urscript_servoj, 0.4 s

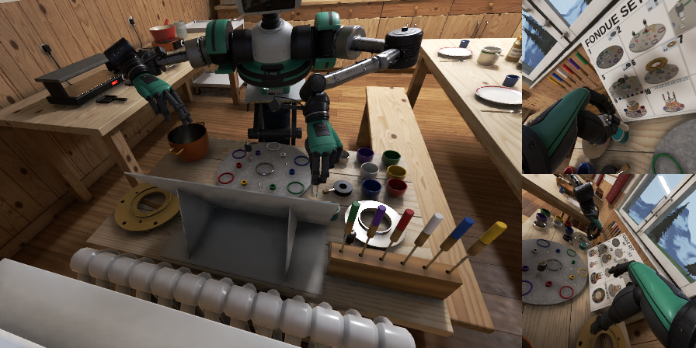R joints 79 76 -42 107 113 -65 -28, 545 -250 945, 14 21 -97, 55 79 25, 96, tips 15 -12 123, 23 106 124, 6 106 125, -10 40 67, -21 39 60. L joints 116 42 -100 102 48 -72 82, 664 143 841, 18 3 -98, -96 -21 -18, 16, tips 15 -32 124, 24 -63 125, 7 -64 124, -10 -42 56, -22 -42 51. Torso joints 116. Base. Camera 1123 78 1261, -73 -12 -67, -10 99 -7
servoj([1.3771, 1.3237, -0.7357, 1.8611, 1.9701, -1.1278, -0.4952]) # right
rq_move(0) # right
set_thumb([0.015, -0.012, 0.123]) # right
set_index([0.023, 0.106, 0.124]) # right
set_middle([0.006, 0.106, 0.125]) # right
set_ring([-0.010, 0.040, 0.067]) # right
set_little([-0.021, 0.039, 0.060]) # right
servoj([2.0186, 0.7355, -1.7417, 1.7777, 0.8372, -1.2565, 1.4258]) # left
rq_move(211) # left
set_thumb([0.015, -0.032, 0.124]) # left
set_index([0.024, -0.063, 0.125]) # left
set_middle([0.007, -0.064, 0.124]) # left
set_ring([-0.010, -0.042, 0.056]) # left
set_little([-0.022, -0.042, 0.051]) # left
set_torso([0.116])
set_base([0.000, 0.000, 0.0000])

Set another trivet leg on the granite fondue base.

servoj([1.3772, 1.3246, -0.7352, 1.8614, 1.9706, -1.1272, -0.4956]) # right
set_ring([-0.010, 0.040, 0.066]) # right
servoj([1.9982, 0.3979, -1.7202, 1.7690, 0.8583, -1.6345, 1.8114]) # left
rq_move(251) # left
set_thumb([0.019, -0.065, 0.107]) # left
set_index([0.021, -0.045, 0.118]) # left
set_middle([0.006, -0.047, 0.117]) # left
